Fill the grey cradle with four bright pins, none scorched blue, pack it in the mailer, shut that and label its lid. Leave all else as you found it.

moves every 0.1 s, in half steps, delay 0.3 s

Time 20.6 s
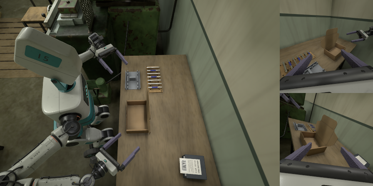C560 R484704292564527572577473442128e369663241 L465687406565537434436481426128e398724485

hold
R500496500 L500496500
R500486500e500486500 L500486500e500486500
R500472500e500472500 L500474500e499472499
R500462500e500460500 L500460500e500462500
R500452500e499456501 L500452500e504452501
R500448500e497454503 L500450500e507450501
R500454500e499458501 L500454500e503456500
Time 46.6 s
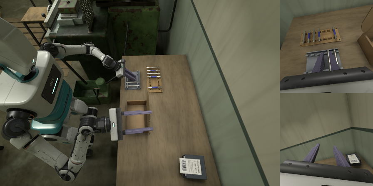C560 R512648302599507512508546411060e413700257 L492726417565576502503500400021e398699468

L590502546
L586508544
L566526533
L545542517
L530550507
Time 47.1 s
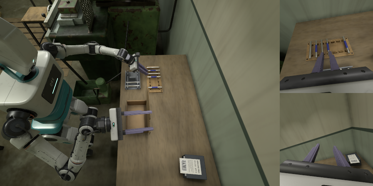C560 R512648302599508512508546411060e413700257 L516725429565576502503500400021e408694462

L517546503
L507530501
hold
L501500499
hold
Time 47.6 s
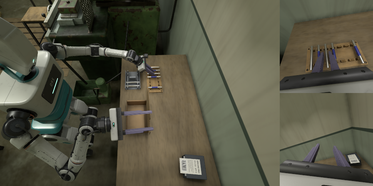C560 R512648302599508512508546411060e413700257 L528735434565576502503500400021e413694456

L500500500500500500487
hold
hold
hold
hold
L500500500
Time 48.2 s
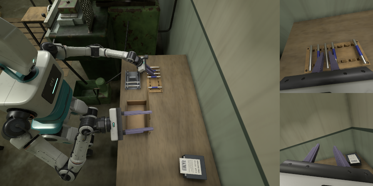C560 R512648302599507512508546411060e413700257 L528736434565576502503500400021e413695456

L500494500
L500470500
L496444499
L468442496
L438456494
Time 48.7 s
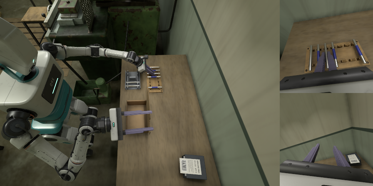C560 R512648302599508512508546411060e413700257 L528736434565576502503500400011e413695456

L418478494
L408494492
L404502491
L404502491
L404502491
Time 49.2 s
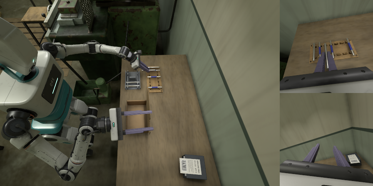C560 R512648302599507513508546411060e413700257 L514724433566575502503500400011e407693464

L407504491
L429514494
L456524495
L477520497
L490510499
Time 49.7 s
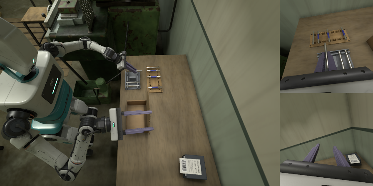C560 R512648302599507513508546411060e413700257 L489725431566575502503500400011e391694476

hold
hold
hold
L500520500
L500538500
L497540500
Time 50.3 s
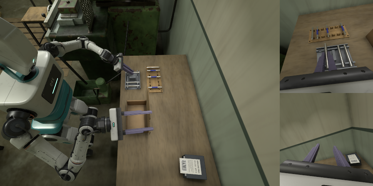C560 R512648302599508512508546411060e413700257 L485728430566576502503500400011e386694478

L500528500
L500522500
L500518500
L500510500
hold
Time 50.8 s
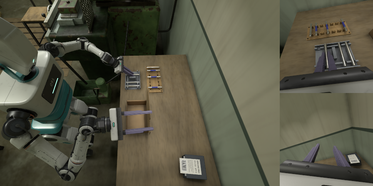C560 R512648302599508512508546411060e413700257 L485736430565576502503500400011e384696478

hold
L500500500500500500510
hold
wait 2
L500494500
L500468500
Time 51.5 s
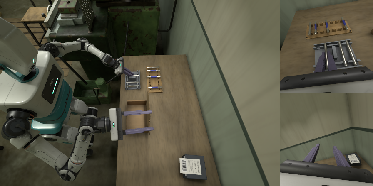C560 R512648302599508512508546411060e413700257 L485738430565576502503500400011e384697478

L504440504
L530438516
L558456530
L579476540500500500500
L587492546
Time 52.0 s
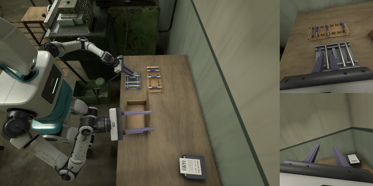C560 R512648302599507512508546411060e413700257 L485731430566575502503500400021e385695478

L589500547
L590502549
L589502547
L586508544
L568524532
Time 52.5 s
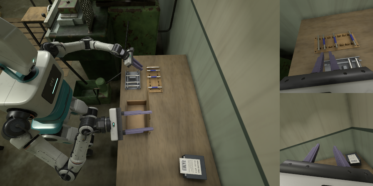C560 R512648302599508512508546411060e413700257 L503725440565576502503500400021e396693473

L547542519
L528550509
L518546504
L508530500
hold
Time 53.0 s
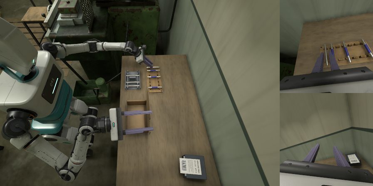C560 R512648302599508512508546411060e413700257 L524729450565576501503499400021e408691464

hold
hold
L499500501500500500487
hold
L500500500
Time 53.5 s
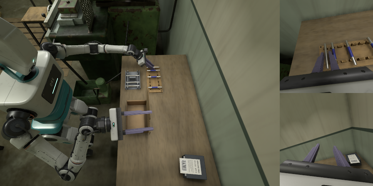C560 R512648302599507512508546411060e413700257 L528736451566575502503500400021e410693462

hold
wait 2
L500496500
L500470500
L496442499
L469440491
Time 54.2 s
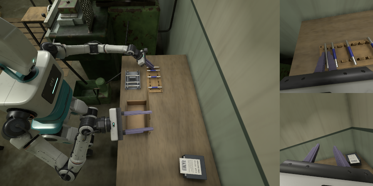C560 R512648302599508512508546411060e413700257 L528736451566575502503500400011e409693462

L438458483
L418480477
L410494474
L405502472
L403502472
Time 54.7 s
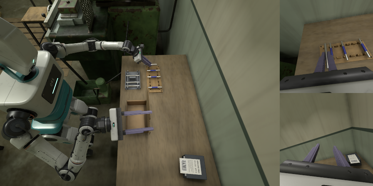C560 R512648302599507513508546411060e413700257 L519725448566575502503500400011e406691467

L404500471
L410504474
L432514480
L456522487
L476520493
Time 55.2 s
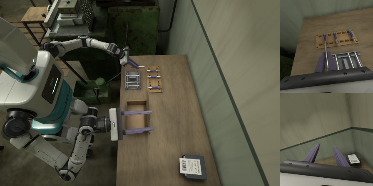C560 R512648302599507513508546411060e413700257 L495724442566575502503500400011e388691479

L490510499
hold
hold
L497520500
L496538499
